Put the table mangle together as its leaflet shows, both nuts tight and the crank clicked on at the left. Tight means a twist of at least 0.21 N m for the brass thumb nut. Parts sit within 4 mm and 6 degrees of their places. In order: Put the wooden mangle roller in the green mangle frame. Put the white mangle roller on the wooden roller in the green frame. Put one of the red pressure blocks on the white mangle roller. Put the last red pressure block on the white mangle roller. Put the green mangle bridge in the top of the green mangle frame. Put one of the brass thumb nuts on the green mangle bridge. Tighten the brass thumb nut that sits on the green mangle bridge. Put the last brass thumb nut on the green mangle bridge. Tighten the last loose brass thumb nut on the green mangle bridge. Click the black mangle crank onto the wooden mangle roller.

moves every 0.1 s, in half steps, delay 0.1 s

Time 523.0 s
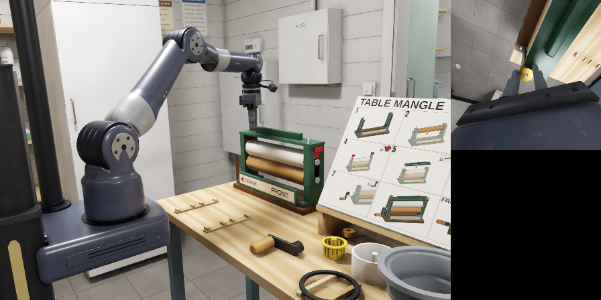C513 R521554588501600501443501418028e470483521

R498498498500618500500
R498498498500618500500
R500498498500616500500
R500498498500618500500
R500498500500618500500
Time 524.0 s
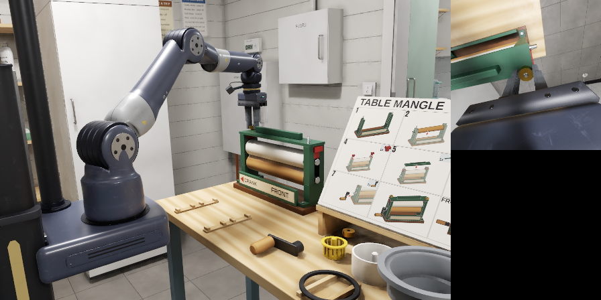C513 R520555588501600500458500591028e470483521

R502498498500618500500
R502498498500618500500
R502498498500616498500
R502498498500616498500
R502498498500618500500
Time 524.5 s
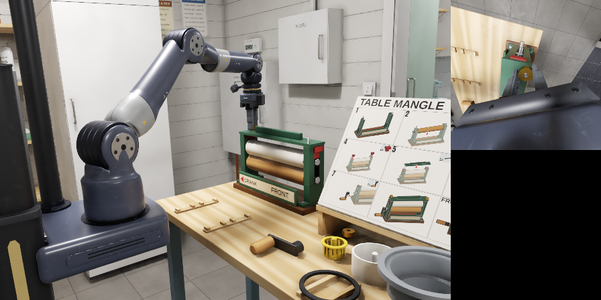C513 R521555588500600500571500570028e470483521

R501498496502618500500
R499498496500618500500
R499498496500616500500
R499498496500610500500
R499498496500570500500
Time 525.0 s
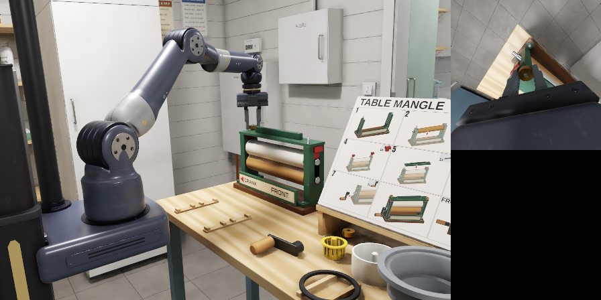C513 R521555588500600501595500470028e470483521

R499498496500524500500
hold
hold
R499498496500494500515
R499498496500482500509
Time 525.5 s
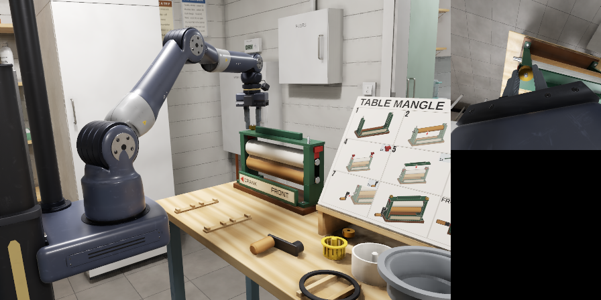C513 R521555588500600501592500461029e470483521

R499498496500446500500
R500498498500408500500
R500498498500392500500
R500498498500390500500
R497496496500390500500
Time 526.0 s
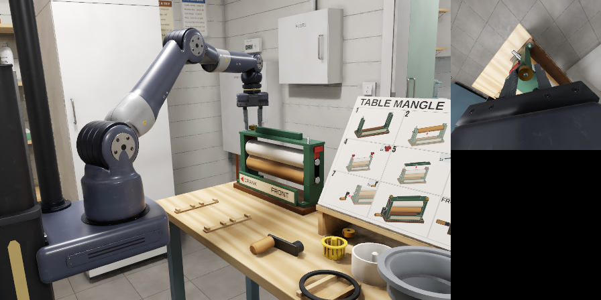C513 R521555588500600500592500538037e470483521

R497498496500388500500
R500498498502388500500
R500498498502390500500
R499498496500390500500
R499498496500390500500
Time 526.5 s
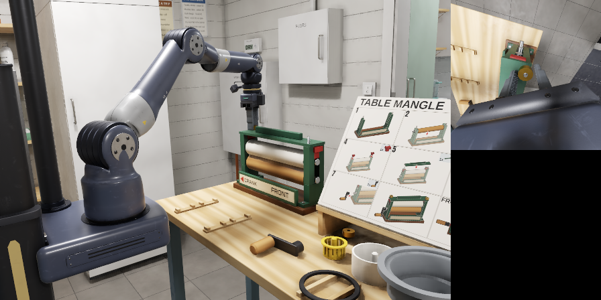C513 R521555588501600501523499597037e470483521

R500498498500390500500
R500498498500388500500
R500498498500390500500
R499498496500390500500
R499498496500390500500
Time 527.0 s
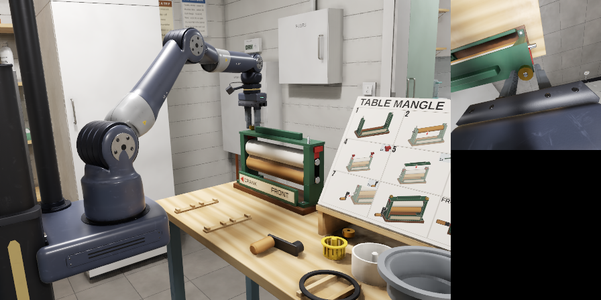C513 R521555588500600501420500560037e470483521

R499498496500388500500
R498498498500390500500
R498498498500398500479
R499498496500442500500
R499498496500494500500
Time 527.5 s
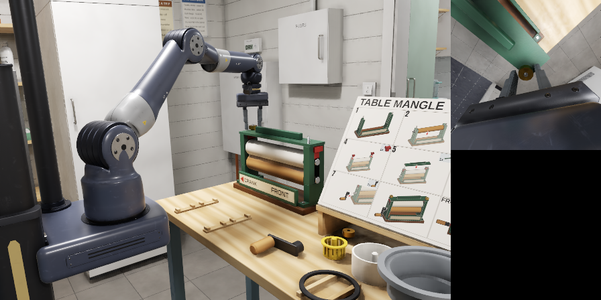C513 R521555588500600500403500477029e470483521

R499498496500548500500
R499498496500588500500
R499498496500606500500
R499498496500608500500
R499498496500608500500
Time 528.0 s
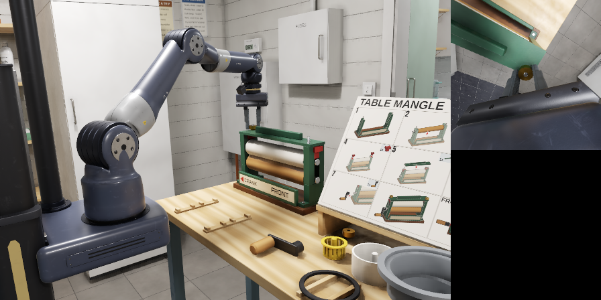C513 R521555588500600501408500540029e470483521

R499498496500608500500
R499498496500606500500
R499498496500608500500
R497498496500608500500
R497498496500602500500
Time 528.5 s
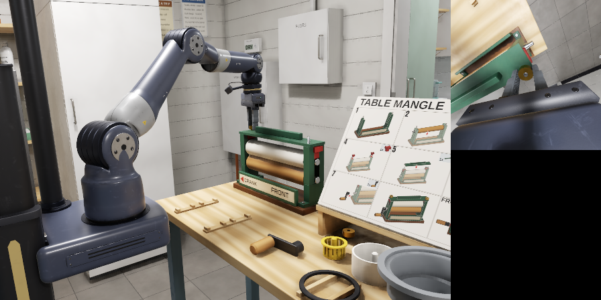C513 R521555588500600501486499599029e470483521

R498498498500576500500
R498498498500548500500
R498498498500534500500
R498498498500532500500
R498498498500532500500
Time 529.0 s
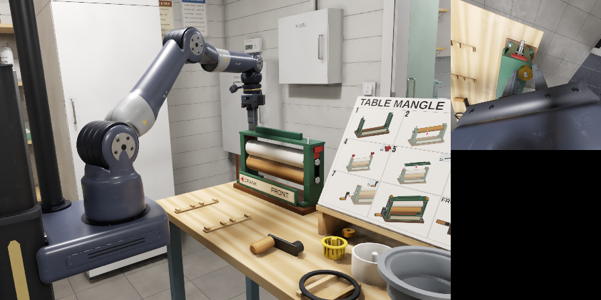C513 R521555588501600501545499589029e470483521

R498498498500534500500
R498498498500534500500
R498498498500532500500
R498498498500532500500
R500498498500532500500
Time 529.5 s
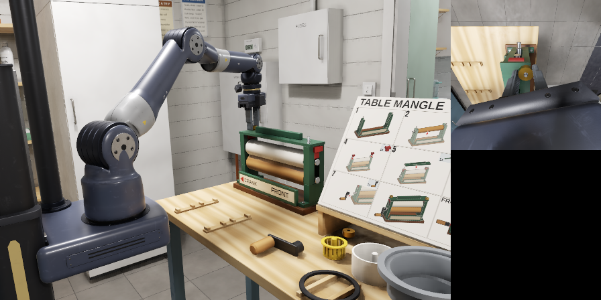C513 R521555588501600501568499574029e470483521

R500498498500524500500
R499498496500516500500
R499498496500512500500
R499498496500512500500
R500498498500510500500
